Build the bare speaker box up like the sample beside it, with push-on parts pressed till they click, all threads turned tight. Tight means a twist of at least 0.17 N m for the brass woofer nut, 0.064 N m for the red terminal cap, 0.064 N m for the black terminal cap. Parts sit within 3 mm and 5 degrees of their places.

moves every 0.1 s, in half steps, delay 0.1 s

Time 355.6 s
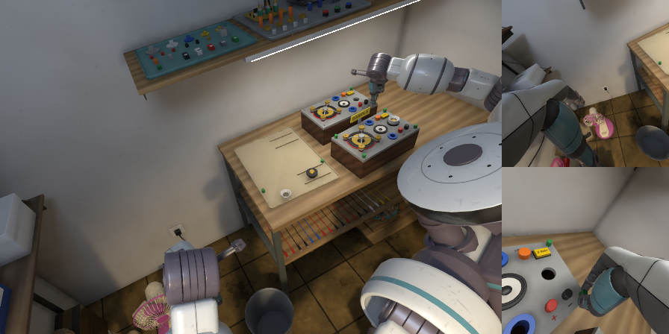C544 R619702551501600499556500583000t522544653i524572654m509556579e699659466 L440660325500600501569501427119t521514652i530370654m506370654e464677216

Rt502510497i502490497
Rt501503499i501497499
Rt500499500i500501500
hold
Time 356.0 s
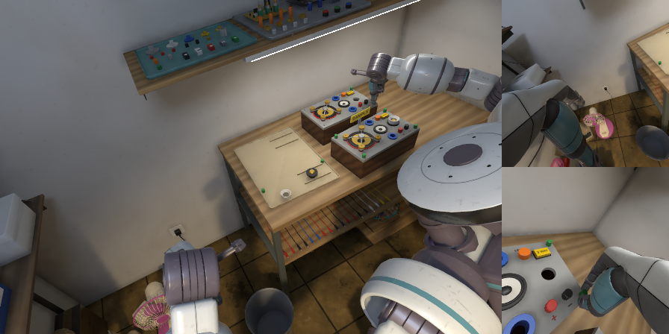C544 R619702551501600499556500583000t522544653i525572655m509556579e699659466 L440660325500600501569501427119t521514652i530370654m506370654e464677216

Rt500499500i499501500
Rt500499500
Rt500497500i499503500
Rt500494500i499506500m500499503
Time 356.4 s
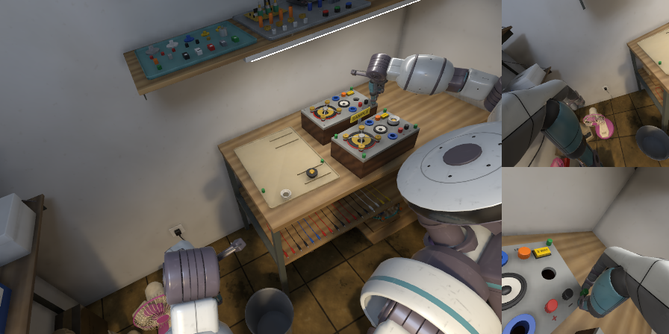C544 R619702551501600499556500583003t521542653i524574655m509556579e699659466 L440660326500600501569501427119t521514652i530370654m506370654e464677216

Rt500494500m500499504
Rm500499509
R500498500m500499505
R500488500m500500503
